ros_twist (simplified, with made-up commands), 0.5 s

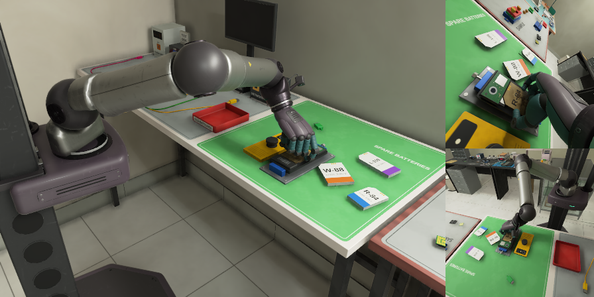R 566 -211 27, 0 0 -100, 14 -99 0, 29, tips 15 16 111, 15 77 112, 6 44 71, -10 40 64, -21 40 57. Camera -61 -857 572, 44 74 -51, 85 -52 0

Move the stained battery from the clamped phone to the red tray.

twist: {linear: {x: 0.000, y: -0.001, z: 0.018}, angular: {x: 0.00, y: 0.00, z: 0.00}}
gripper: {position: 0.014}
thumb: {thumb_x: 0.001, thumb_y: 0.004, thumb_z: -0.002}
index: {index_x: 0.001, index_y: -0.003, index_z: -0.002}
middle: {middle_x: 0.000, middle_y: 0.000, middle_z: -0.009}
ring: {ring_x: 0.000, ring_y: 0.000, ring_z: -0.008}
little: {little_x: 0.000, little_y: 0.000, little_z: -0.007}
